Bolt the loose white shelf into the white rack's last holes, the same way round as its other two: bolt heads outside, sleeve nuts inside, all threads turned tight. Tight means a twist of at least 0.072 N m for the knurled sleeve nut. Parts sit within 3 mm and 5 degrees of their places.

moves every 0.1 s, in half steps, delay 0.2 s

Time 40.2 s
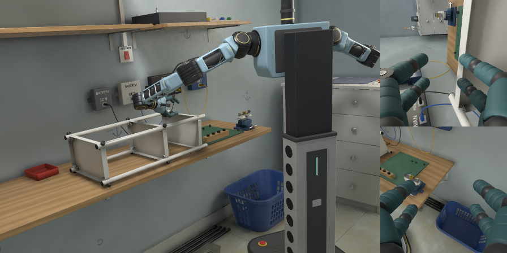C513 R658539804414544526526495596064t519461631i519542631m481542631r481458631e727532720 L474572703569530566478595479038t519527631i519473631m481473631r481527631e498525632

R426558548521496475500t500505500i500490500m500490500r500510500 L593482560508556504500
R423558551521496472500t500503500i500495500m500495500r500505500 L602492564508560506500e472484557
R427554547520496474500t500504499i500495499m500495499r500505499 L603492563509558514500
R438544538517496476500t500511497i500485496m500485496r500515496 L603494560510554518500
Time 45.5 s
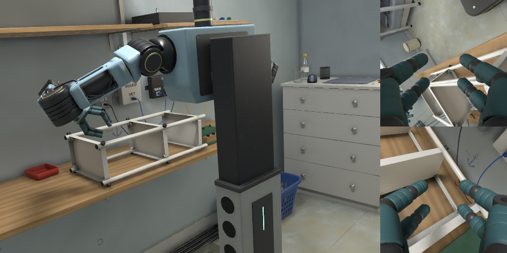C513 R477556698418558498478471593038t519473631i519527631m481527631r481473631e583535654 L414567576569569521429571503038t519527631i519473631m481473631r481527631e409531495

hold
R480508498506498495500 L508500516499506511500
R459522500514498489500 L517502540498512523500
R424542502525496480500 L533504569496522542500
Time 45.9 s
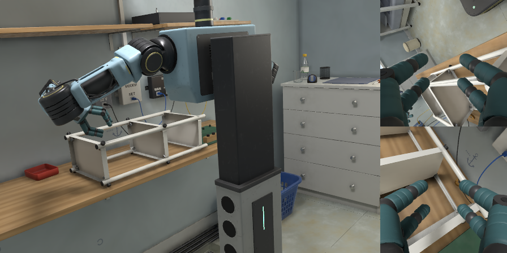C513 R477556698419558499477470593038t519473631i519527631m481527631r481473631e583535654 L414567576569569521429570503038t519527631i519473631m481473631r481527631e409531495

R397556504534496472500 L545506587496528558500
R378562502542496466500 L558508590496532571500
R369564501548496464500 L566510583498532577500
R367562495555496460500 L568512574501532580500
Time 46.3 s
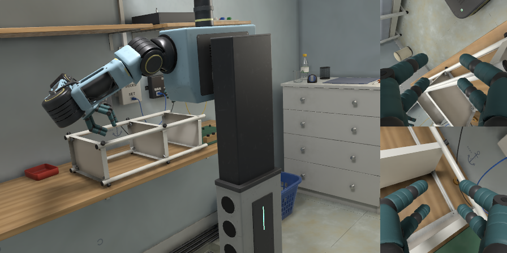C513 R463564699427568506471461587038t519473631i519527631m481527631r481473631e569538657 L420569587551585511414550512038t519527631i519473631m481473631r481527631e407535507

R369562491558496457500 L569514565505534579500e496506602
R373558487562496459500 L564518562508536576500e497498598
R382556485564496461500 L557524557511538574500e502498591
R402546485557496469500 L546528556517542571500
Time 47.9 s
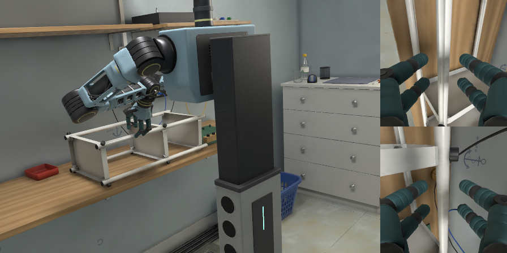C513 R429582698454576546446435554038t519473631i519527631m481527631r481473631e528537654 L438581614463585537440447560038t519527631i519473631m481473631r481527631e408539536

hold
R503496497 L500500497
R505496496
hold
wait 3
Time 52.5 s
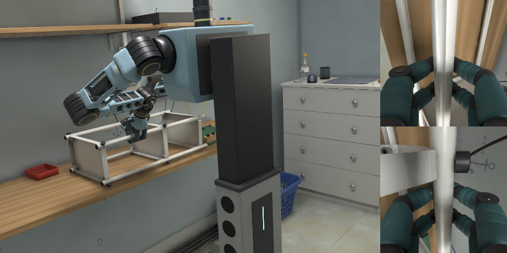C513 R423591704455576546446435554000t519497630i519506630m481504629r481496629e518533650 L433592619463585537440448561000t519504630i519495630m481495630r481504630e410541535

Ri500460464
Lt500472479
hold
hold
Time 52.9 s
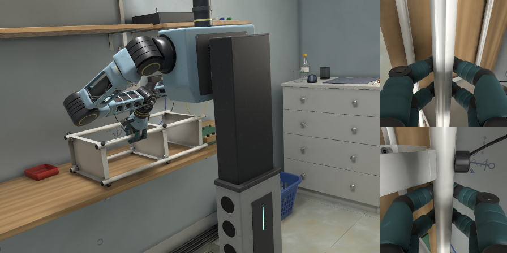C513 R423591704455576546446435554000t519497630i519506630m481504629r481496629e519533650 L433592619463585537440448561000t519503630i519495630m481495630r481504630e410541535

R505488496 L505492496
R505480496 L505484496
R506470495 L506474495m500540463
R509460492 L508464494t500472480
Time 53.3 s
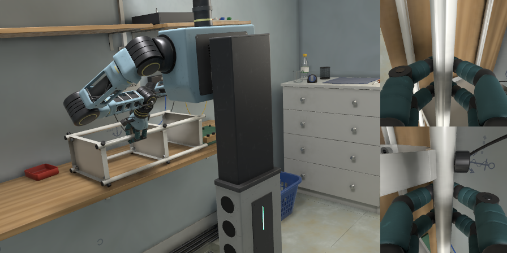C513 R423591704455576546446436554000t519497630i519505630m481504629r481496629e519533651 L433591619463585537440448561000t519503630i519495630m481495630r481504630e410541535

R513458487 L511460488i500541461m500541462
R519456482t500528479 L514464483
R522466477 L521466478
R525476474r500539464 L522476477r500461464
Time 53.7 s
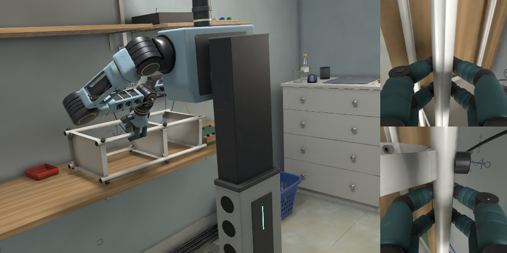C513 R424587703454576546446435554000t519497630i519505630m481504629r481496629e522532653 L434587618463585537440447561000t519503629i519495630m481495630r481503630e409540535

R532486473499504498500 L522484474500502500500
R538490471497506497500m500462466 L520490471499504498500
R547492469495510494500 L516492469499510498500t500473480
R554492468491516492500 L513492466499514498500
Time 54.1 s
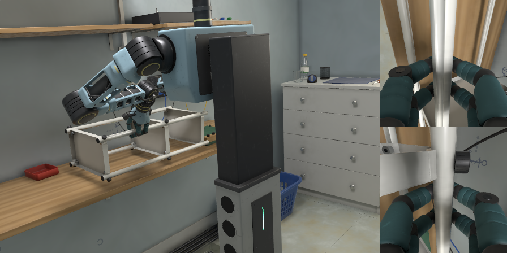C513 R428585700455576546447436555000t519497630i519505630m481504629r481496629e527533655 L436585615463585538441447561000t519503629i519495630m481495630r481504630e409540534

R563492466490520490500 L506494467499520498500
R570492466485524489500 L501494466499524498500m500541461
R577492465484528487500 L492494468499528498500
R583492466480532485500 L486492470499530498500t500473481
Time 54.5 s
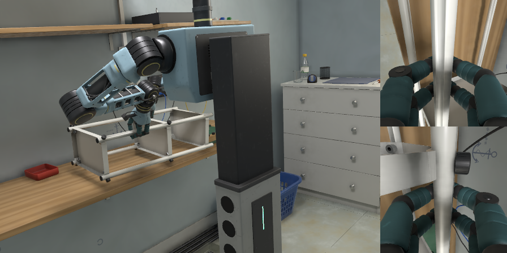C513 R435585696461580546449439561000t519497630i519505630m481504629r481496629e533534657 L437585611466585540446448566000t519503629i519495630m481495630r481504630e407538529

R586492463477536485500t500528480m500462465 L480492475499534498500
R589492461476540486500 L474492480499538498500
R591492459473542486500e528510503 L470494486497542497500
R592492458471544487500e530512502 L465494492497544497500
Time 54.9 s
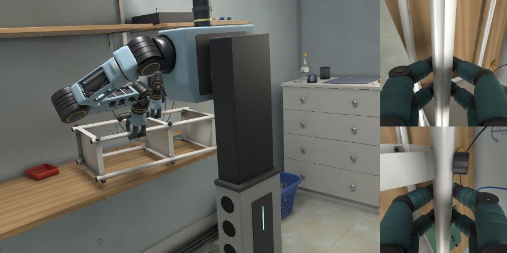C513 R449585691476587543458451576000t519497630i519505630m481504629r481495629e539534659 L434585607475586545459449575000t519503629i519495630m481495630r481504630e404533520

R594492457469546487500m500464467r500538465e530510502 L464494501496546498500
R593494455467550488500 L461492509497546500500
R593492455464550491500 L461492519497548500500
R590494455462552492500m500463466 L460492527497548500500
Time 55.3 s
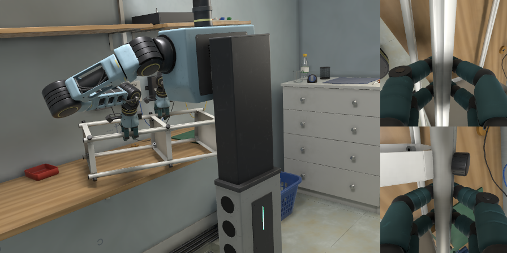C513 R461585685488593535472464589000t519497630i519505630m481503629r481496629e545536659 L429586607486587547475450583000t519503629i519495630m481495630r481504630e402527513

R588492453462552495500 L462492536497550500500e491476523
R584492452462552498500 L463490543497550500500e489478534
R582492451463552499500 L467490551497550500500
R579492451463552502500 L472490557497550500500
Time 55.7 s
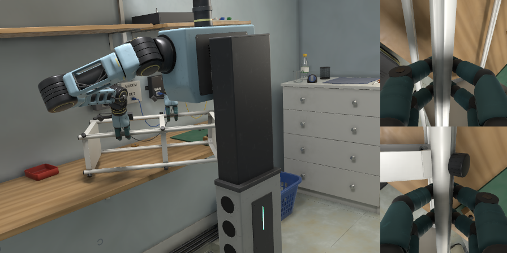C513 R475585678499598518497482598000t519497630i519505630m481503629r481496629e553538659 L423586612498588548498452588000t519503629i519495630m481495630r481504630e401524514

R572492452464552504500 L475490562497550500500
R566492451464550506500 L478490565498548501500
R559492452466548509500 L481490568498548501500
R553492454468546511500 L483490568498546501500i500542460
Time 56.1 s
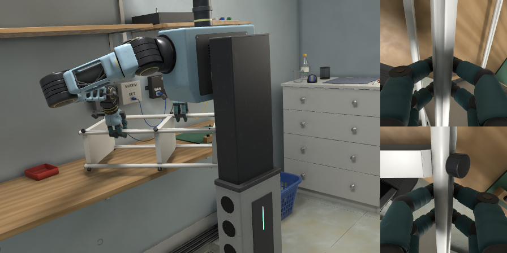C513 R487585670499600498526503596000t519497630i519505630m481503629r481496629e564539658 L418586623513589544524454585000t519503629i519495630m481495630r481504630e400523523

R545492458470546511500i500460463 L485490570498544501500m500541460
R538492461472542513500 L487490570500540503500
R530492465475540513500 L489492566498538504500
R523492468477536513500 L490492563498534504500
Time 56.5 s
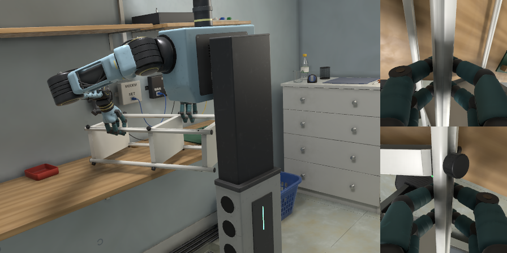C513 R493585664491598485545517587000t519497630i519505630m481503629r481496629e574538655 L416585633522589540542454579000t518503629i519495630m481495630r481504630e402524536

R516492472479532512500e540500483 L489492559500530503500
R511496476482528512500 L489494553500526503500t500474482
R506502479486524511500 L491502543500522503500
R504510483489520509500 L492510535500518503500
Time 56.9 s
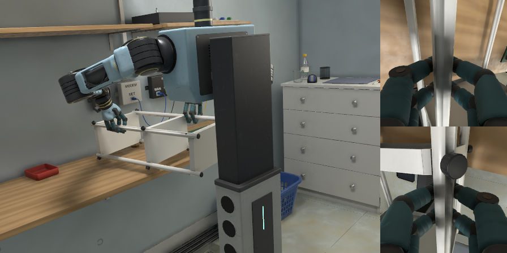C513 R496585659481595476559530575000t519497630i519505630m481504629r481496630e582538653 L415586643528589535556455570000t518503629i519495630m481495630r481504630e407525549

R503516487492516506500 L495516522500514503500
R502522490494512505500m500462465 L496520511
R501520492t500527481 L497518503
R502514493 L497512497
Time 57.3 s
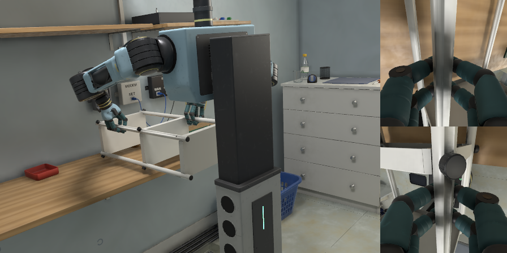C513 R496588657474593473564537567000t519497630i519505630m481504629r481496630e585538651 L414588650531590531563456564000t518503629i519495630m481495630r481504630e412525557

L499504496
hold
R503496497
hold
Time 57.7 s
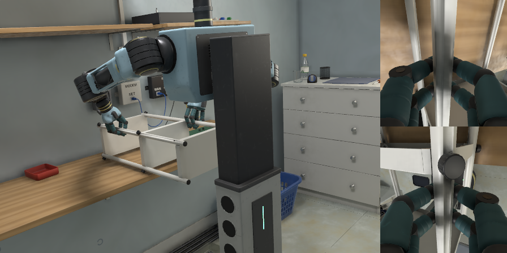C513 R496591656473592473565539565000t519497630i519505630m481504629r481496630e585539650 L414591650531590531564456563000t518503630i519495630m481495630r481504630e413526559

L499492493
hold
R502498496t500521487i500467474m500469476r500532475
Rt500508496i500487493m500488493r500512493
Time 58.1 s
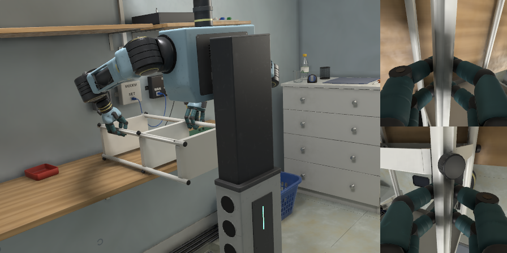C513 R496592657472592473565539565000t519497630i519505630m481504629r481496630e585539650 L414592651531590531564456563000t518503630i519495630m481495630r481504630e413526559

Rt500499500i500501500m500501500r500499500
Rt500497500i500503500m500503500r500497500
Rt500496500i500504500m500504500r500496500
Rt500484500i500514500m500515501r500486500
Rt500484500m500515501r500485500 Lt500474483
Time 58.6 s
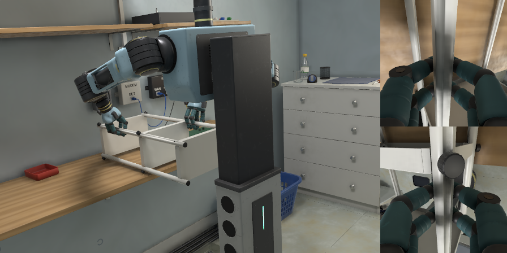C513 R496592656472592473565539565000t519493631i519508630m481508630r481492630e585539650 L414591650531590531564456563000t518503630i519495630m481495630r481504630e413526559

Ri500511500
Rt500495500i500506500r500494500 Lm500541459
R502498496
Rr500499501
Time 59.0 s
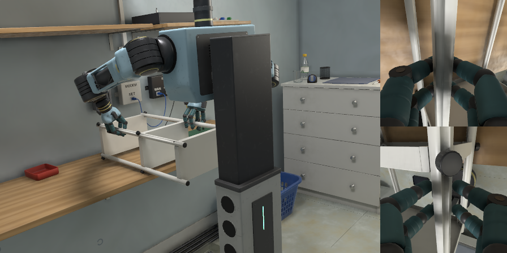C513 R496592656472592473566539565027t519477631i519521631m481521631r481479630e585539650 L413591650531590531564456563000t518504630i519495630m481495630r481504630e413526559

hold
hold
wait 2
R502500499
hold
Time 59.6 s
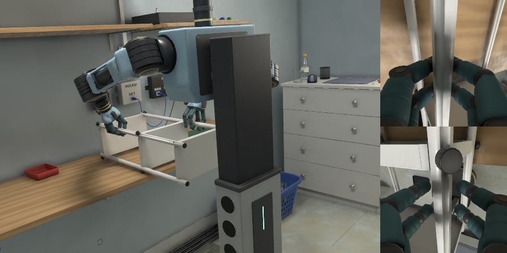C513 R496592656472592473566539565030t519477631i519523631m481523631r481477631e585539650 L413591650531590531564456563000t518504630i519495630m481495630r481504630e413526559

hold
R502500499 Lt500471478i500541462m500540463r500461463
hold
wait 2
R508476504 L506498498
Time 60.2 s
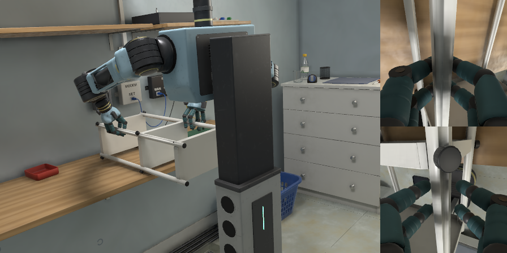C513 R496592656472592473566539565030t519477631i519523631m481523631r481477631e585539650 L413591650531590531564456563000t518503629i519495630m481495630r481504630e413526559

R516454510 L506500498
R521434516 L506502498
R522430518 L506502498
R517446512 L507508499t500472479
hold
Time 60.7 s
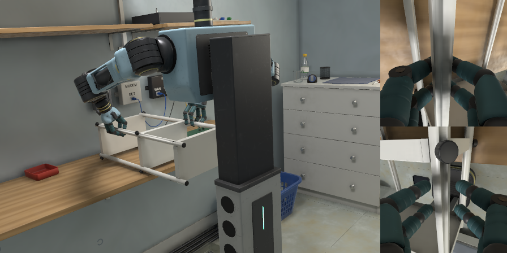C513 R498584659472592473566539565030t519477631i519523631m481523631r481477631e587535651 L413592650531590531564456563000t518503629i519494630m481495630r481504630e413526559

R506486501
Li500541462
hold
Lt500474481i500539466m500538467r500463467
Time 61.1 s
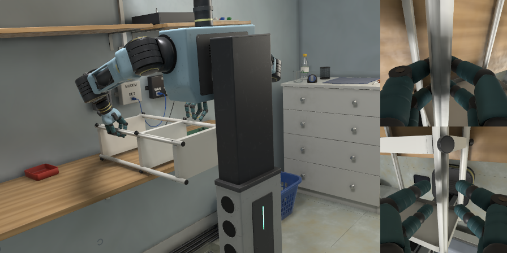C513 R499580660472592473566539565030t519477631i519523631m481523631r481477631e588533652 L414593650531590531564456563000t518503629i519495630m481495630r481504630e414527559

Lt500479486i500532475m500532475r500470476
Lt500485490i500525482m500524483r500477483
L499498496t500491495i500516490m500515490r500486490
Lt500498498i500507496m500506496r500495496
R499500498 Lt500502500i500500499m500499499r500501499
Lt500502500r500501500
hold
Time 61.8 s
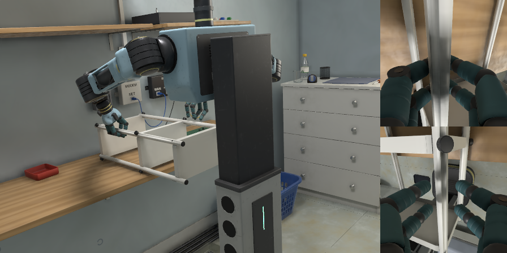C513 R499580660472592473566539565030t519477631i519523631m481523631r481477631e588533652 L414593650531590531564456563000t518505629i519493630m481494629r481506629e414527559

R500498497
Lt500502502i500498502m500497502r500503502
Lt500502502
R513496503497506497500t500488500i500513500m500513500r500487499 Lt500501501i500500501m500498501r500501501
R532494510494514492500t500476500i500525500m500525500r500476499 Lt500498500i500502500m500501501r500499501
R561496517485530484500t500472500i500529500m500528500r500472499 Li500503500m500502500r500497500
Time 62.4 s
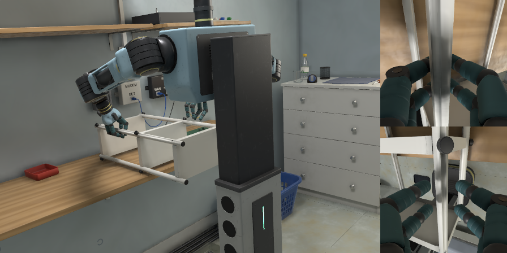C513 R499580660472592473566539564034t519475631i519525631m481525631r481475631e588533652 L413593650531590531564456564002t518509631i519491631m481490631r481509631e414527559

R589500523477546478500i500521500r500479500 Lt500498499i500502499m500500499r500500499
R602514514471560474500 Lt500487492i500520488m500520488r500480488
R602530502468568474500r500495500 Lt500476484i500535473m500534474r500466474
R593550484467574475500m500502500 Lt500474481i500538467m500537470r500463469
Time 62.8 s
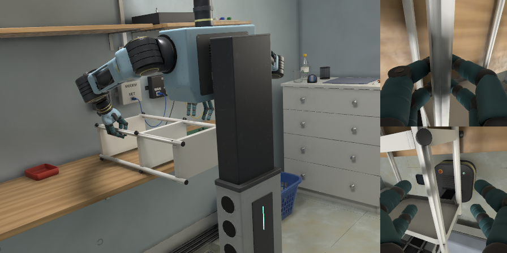C513 R508580662475592469578538550086t519448631i519550631m481550631r481450631e595525651 L413593650531590531564456564000t518507631i519493631m481492630r481507631e414527559

R579570467468576477500 Lt500481488i500530477m500529480r500471479
R567588455471576477500 Lt500488493i500522485m500520487r500480487
R556602449472576479500 Lt500494496i500514492m500511493r500489493
R551608448476578481500 Lt500501500i500504498m500502499r500498499
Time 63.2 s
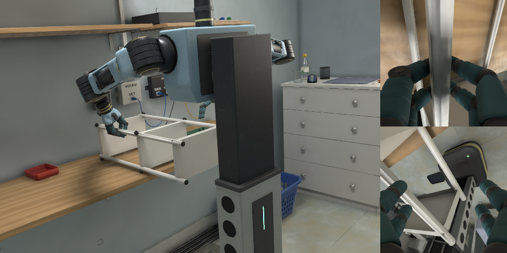C513 R523590659472589463595531504090t519447631i519553631m481553631r481447631e602509649 L413593650531590531564456564000t518504629i519495630m481495629r481504629e414527559

R546610449479580484500 Lt500503500i500499499m500498500r500502500
R546606452482582484500 Lm500498500r500502500
R547602454483582486500 Lt500501500i500499500m500499500
R552594453485582489500 Lt500495498i500508496m500507496r500493496
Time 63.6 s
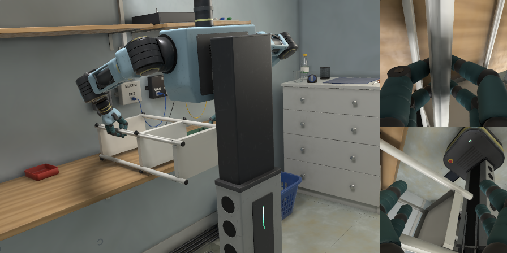C513 R529605653466587464592522466090t519447631i519553631m481553631r481447631e602508649 L414593650531590531564456564000t518508629i519494630m481492629r481507629e414527560

R555586450487582490500 Lt500483490i500525483m500525484r500475483
R557578443486582493500 Lt500474481i500537467m500537468r500464468
R556572436486582493500 Lt500479486i500531475m500530476r500470476
R553566428488578495500 Lt500486491i500523483m500523484r500478484
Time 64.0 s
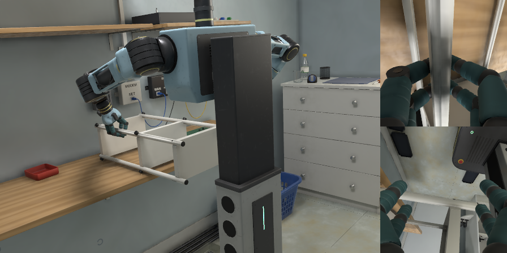C513 R536620646457586473569512428090t519447631i519553631m481553631r481447631e604511647 L413593650531590531564456564000t518506628i519495628m481494628r481505627e414527560

R544558428489572496500e509532482 Lt500492496i500515490m500514491r500486491e504500505
R533550424489566499500e506536485 Lt500499499i500506496m500505497r500495497e504500502
R525546420490564500500e503546482 Lt500505503i500497502m500495502r500504502
R517544411492568499500 Lt500505502i500497502r500505502
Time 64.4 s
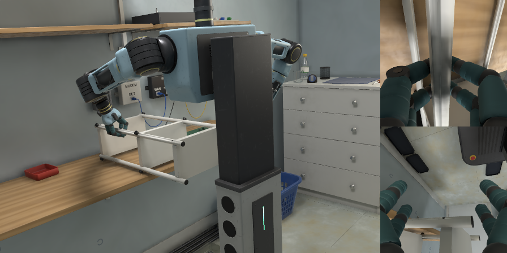C513 R544630636451586486534505406090t519447631i519553631m481553631r481447631e606516644 L414593650531590531564456564000t518505627i519495628m481494627r481505627e414527560

R506542397493572501500
R487530386494578505500 Lt500495498i500507496m500507497r500493497
R465514379498580510500 Lt500481490i500525483m500526484r500474484
R440490379504580515500 Lt500472481i500537467m500538468r500462468
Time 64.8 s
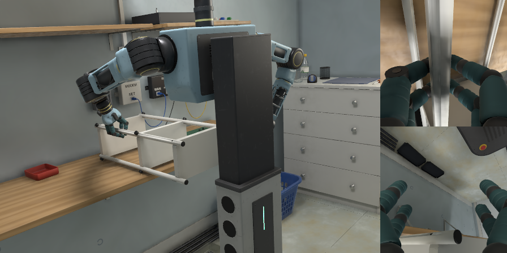C513 R545637622447585501498500400090t519447631i519553631m481553631r481447631e607525639 L414593650531590531564456564002t518510629i519492629m481490629r481509629e414527560

R413464385512576521500 Lt500476483i500534470m500533471r500467471
R397440396516570526500 Lt501483489i500527479m500526480r500474480
R384422409521564529500 Lt501489494i500519487m500518488r500482487
R384418427521554529500 Lt500495498i500511494m500510494r500490494
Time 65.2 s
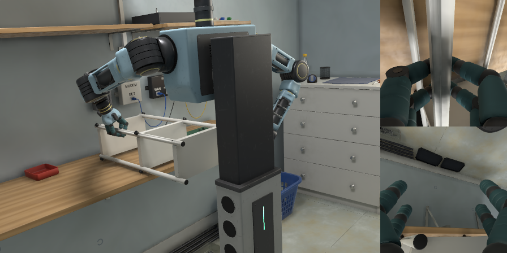C513 R536636605446580525458500409090t519447631i519553631m481553631r481447631e607541623 L413593650531590531564456564000t518505627i519496627m481495627r481504627e414527560

R389424446522546526500 Lt500501501i500502499m500501499r500499499
R409446468516532520500 Lt500505502i500496502m500495502r500505502
R436476491 Li500496502m500495502r500505502
R461498503
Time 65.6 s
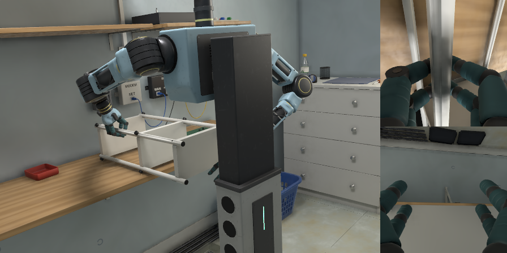C513 R516623594446567551432501427090t519447631i519553631m481553631r481447631e602553605 L413593650531590531564456563000t518508628i519494628m481493628r481507628e414527560

Lt500489494i500516490m500516491r500484491
L502498499t500476486i500532475m500533476r500467476
Lt500473481i500537466m500537467r500463467
R502500499 Lt500480487i500529476m500529477r500471477
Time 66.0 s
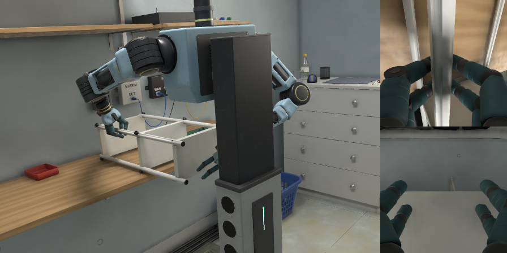C513 R511623595446565554429501429090t519447631i519553631m481553631r481447631e599555602 L413593650531590531564456564000t519507627i519496627m481494627r481505627e414527560

Lt500486492i500522484m500521485r500479485
Lt500492496i500514491m500513492r500487492
Lt500499499i500505497m500504497r500496497
Lt500505502i500496502m500495502r500505502
R502500499 Lt500505502i500495502m500494502r500506502
Lt500504502m500495502r500505502
